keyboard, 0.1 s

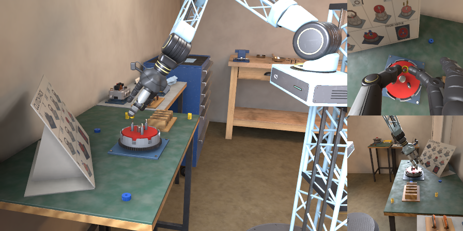R -138 353 1182, -55 84 1, 2 0 100, 12, tips 0 -19 176, 30 96 176, 0 17 178, -30 96 176. Base. Camera 1353, 1 30 95, 100 -3 0

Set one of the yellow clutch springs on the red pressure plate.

> d1 f2 x12
